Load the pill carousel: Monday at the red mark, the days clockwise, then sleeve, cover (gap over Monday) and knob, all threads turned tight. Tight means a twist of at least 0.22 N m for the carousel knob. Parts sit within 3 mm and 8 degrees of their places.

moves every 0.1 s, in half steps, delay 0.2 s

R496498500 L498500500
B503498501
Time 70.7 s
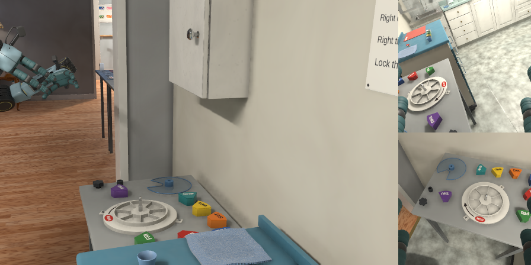C515 R391549555561561550562503421112t519434631i519566631m481566631r481434631e313563487 L368573670514522404405532493112t519566631i519434631m481434631r481566631e291594716

B509491503
B519482506
R508504496 L506500496 B528474509
B536467511
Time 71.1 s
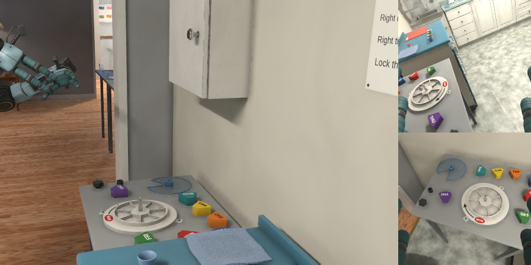C515 R394548555561561550562502422112t519434631i519566631m481566631r481434631e319562486 L370572670515522404406532492112t519566631i519434631m481434631r481566631e295594714

B542462513
B547458514
B549456515
B549456515
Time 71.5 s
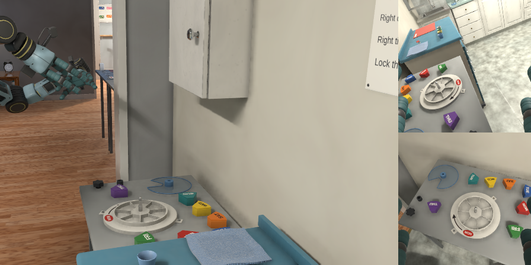C515 R424549552559561553565503424112t519434631i519566631m481566631r481434631e345562481 L394573666519522404406532488112t519566631i519434631m481434631r481566631e313594709

B547458515
B543461513
B537466511
B530473509
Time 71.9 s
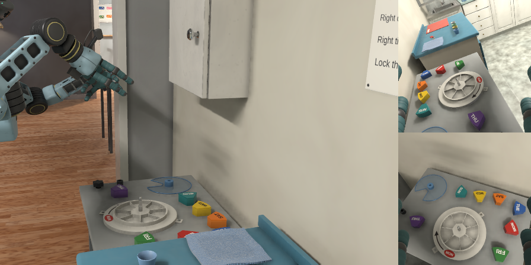C515 R451549551556561556568503427112t519434631i519566631m481566631r481434631e376563477 L417573663523523405406531485112t519566631i519434631m481434631r481566631e334594703

B521481507
B511490504
hold
hold
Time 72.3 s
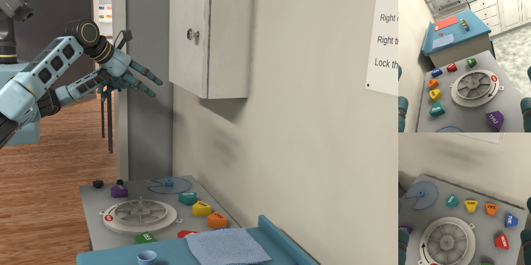C515 R462549552555561557570503428112t519434631i519566631m481566631r481434631e391563475 L426573663525523406407531483112t519566631i519434631m481434631r481566631e344594701

hold
hold
hold
hold
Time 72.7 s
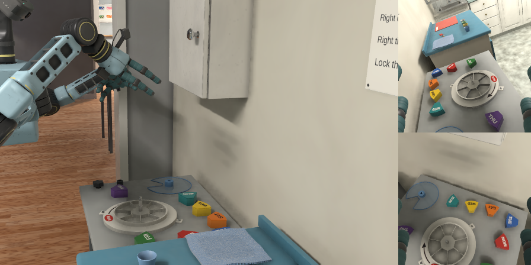C515 R460548552556561556570503428112t519434631i519566631m481566631r481434631e391563475 L424572663525522406407532483112t519566631i519434631m481434631r481566631e344594701

hold
hold
hold
hold
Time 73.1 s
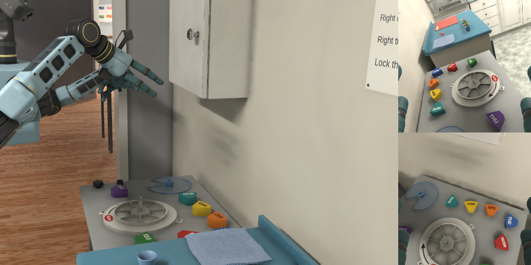C515 R461549552556561556570503428112t519434631i519566631m481566631r481434631e391563475 L425573663525522406407532483112t519566631i519434631m481434631r481566631e344594701

hold
hold
hold
hold
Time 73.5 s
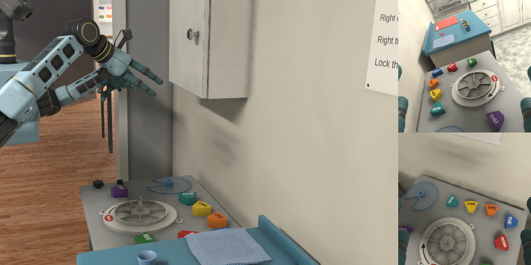C515 R461549552556561556570503428112t519434631i519566631m481566631r481434631e391563475 L425573663525522406407531483112t519566631i519434631m481434631r481566631e344594701

R502522502493500507500t500512500i500488500m500488500r500512500
R512552504486500514500
R521590507476500525500t500511499i500489499m500489499r500511499
R531618510469498532500t500510499i500490499m500490499r500510499
R535638511464498539500t500512500i500489500m500489500r500511500
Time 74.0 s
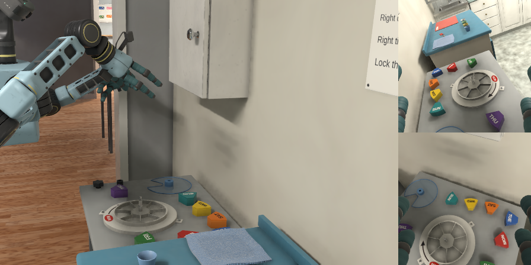C515 R462553552553566554570503428094t519445631i519556632m481556632r481444632e392561475 L425573663525522406407532483112t519566631i519434631m481434631r481566631e344594701

R539648512460498543500t500511500i500488500m500488500r500512500
R543654510457498544500i500489500m500489500r500511500
R547656511455498546500i500497500m500497500r500503500
R553656510455498544500t500508500i500490500m500490500r500510500
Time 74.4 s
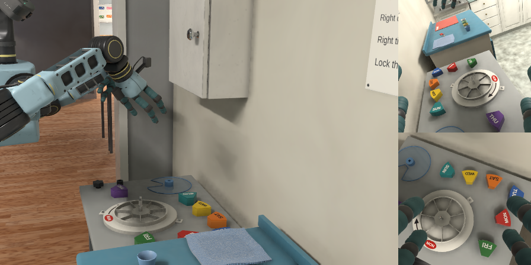C515 R469577554534586538570504429066t519459631i519542631m481542631r481458631e403554477 L425573663525522406407532483112t519566631i519434631m481434631r481566631e344594701

R559654508456496542500t500500501i500499500m500499500r500501500
R568648504458494537500t500498500i500501500m500501500r500499500
R576638495466490527500
R579600469487486504500
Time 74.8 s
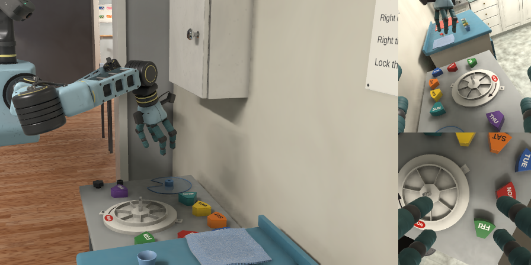C515 R478602554511598517571504429060t519461631i519538631m481538631r481462631e424556485 L425573663525523406407532483112t519566631i519434631m481434631r481566631e344594701

R577568444511480481500
R562568434531482464500
R547592436542484458500e428476453
R538620447549488454500
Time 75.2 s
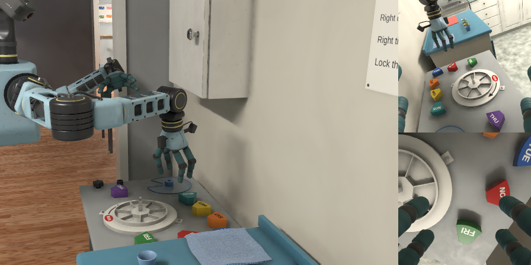C515 R490616549511598517576503436064t519460631i519540631m481540631r481460631e427558487 L426573663525522406407531483112t519566631i519434631m481434631r481566631e344594701

R536632459553492453500
R533614466551496457500
R531584470542500463500
R522548473526504473500
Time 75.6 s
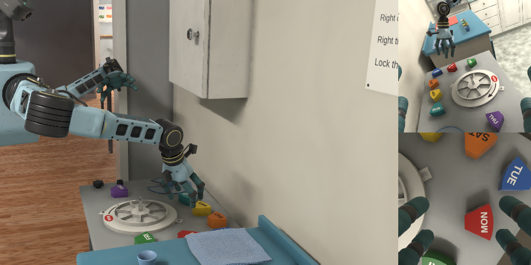C515 R495633544526587541581503442064t519460631i519540631m481540631r481460631e420557483 L425573663525522406407532483112t519566631i519434631m481434631r481566631e344594701

hold
hold
hold
hold
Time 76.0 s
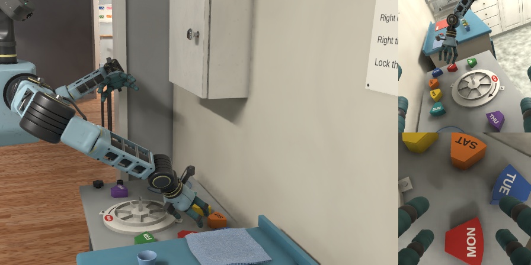C515 R499641540538576553581501441064t519460631i519540631m481540631r481460631e419558483 L425573663525522406407532483112t519566631i519434631m481434631r481566631e344594701

hold
R492510499500498498500
R486522498
R486538500
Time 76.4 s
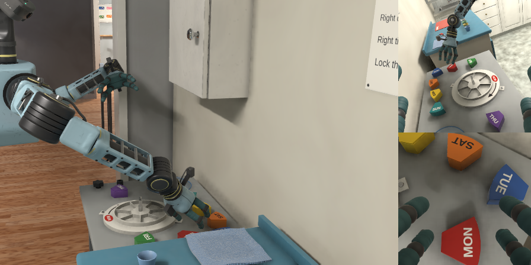C515 R499642540539576553581500441064t519460631i519540631m481540631r481460631e419558483 L425573663525522406407532483112t519566631i519434631m481434631r481566631e344594701

R490548501
R494550501
R498546500
R498532500
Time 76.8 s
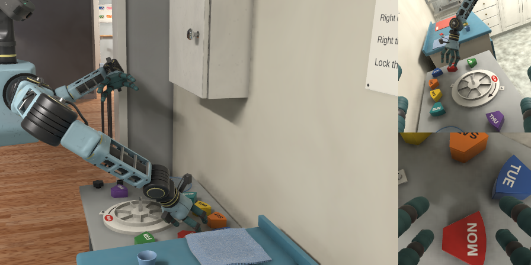C515 R497648540539575553581500441064t519460631i519540631m481540631r481460631e421560484 L425573663525522406407532483112t519566631i519434631m481434631r481566631e344594701

hold
hold
hold
hold
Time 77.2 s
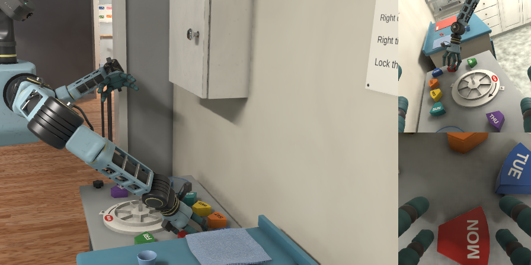C515 R497653540539575553581500441064t519460631i519540631m481540631r481460631e423562485 L425573663525522406407532483112t519566631i519434631m481434631r481566631e344594701

hold
hold
R496498499
R494498501
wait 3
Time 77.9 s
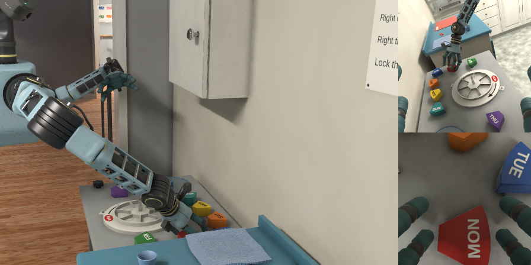C515 R497653540539575553581500441064t519460631i519540631m481540631r481460631e423562485 L425573663525522406407532483112t519566631i519434631m481434631r481566631e344594701

R498498500
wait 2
Rt500505500i500495500m500495500r500505500
hold
Rt500505500i500495500m500495500r500505500
Rt500505500i500495500m500495500r500505500
Rt500507500i500490499m500490499r500510499
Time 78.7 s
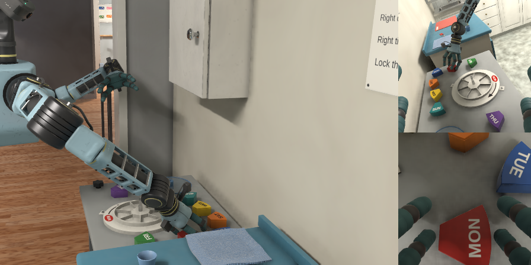C515 R497653540539575553581500441055t519464631i519536631m481536631r481464631e423562485 L425573663525522406407532483112t519566631i519434631m481434631r481566631e344594701

R498494502t500502500i500498500m500497500r500503500
R498472502m500499500r500501500
R496448501500502500500i500502500
R491430507498514500500
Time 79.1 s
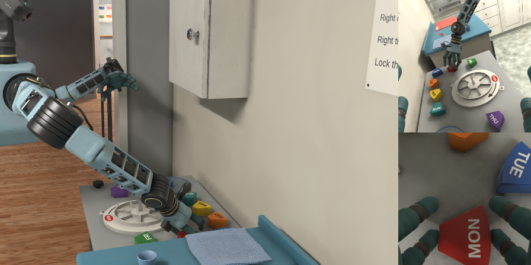C515 R497652540539575553581500441046t519469631i519531631m481533631r481467631e423561485 L425573663525522406407532483112t519566631i519434631m481434631r481566631e344594701

R488422516498530500500
R484422526498540500500
R481432538500546500500
R478446543502548498500m500498499r500502499
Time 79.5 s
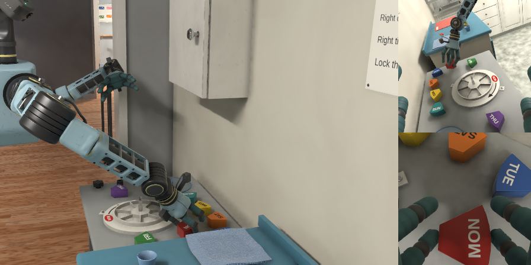C515 R496641541544576547574499432047t519468631i519532631m481533631r481467631e418555482 L425573663525522406407532483112t519566631i519434631m481434631r481566631e344594701

R477458545503552496500
R475464545503556496500
R469470550503568496500
R461474559501582496500m500497500r500503500
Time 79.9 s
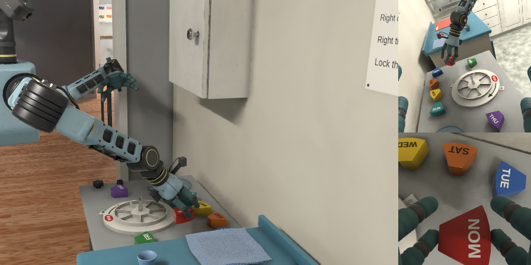C515 R493635547553577536557500418047t519468631i519532631m481533631r481467631e416553482 L425573663525522406407532483112t519566631i519434631m481434631r481566631e344594701

R453478562501592496500
R447480563501596494500
R437486558501598494500
R428492552501598496500e620566610
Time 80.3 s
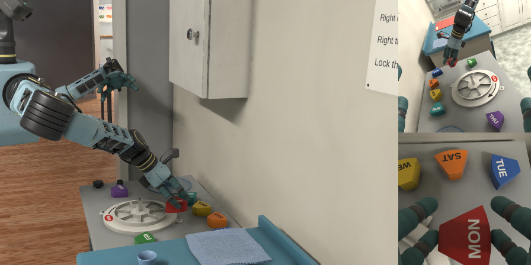C515 R487632555563577511519499402047t519468631i519532631m481533631r481467631e425560486 L425573663525522406407532483112t519566631i519434631m481434631r481566631e344594701

R419496547500598498500m500497500r500503500
R411496544498598498500
R401498542498598500500e588548646
R391502541498598502500m500496500e583502655
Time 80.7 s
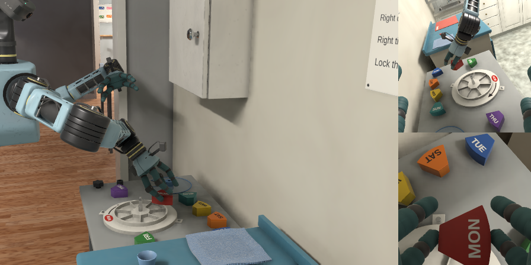C515 R475631563561576475461501408047t519468631i519532631m481533631r481467631e442570503 L425573663525522406407532483112t519566631i519434631m481434631r481566631e344594701

R380504537498596502500r500504500e572466660
R376510533496594501500e557452652
R385528524494584501500e536470628
R404546519496570501500e520488604
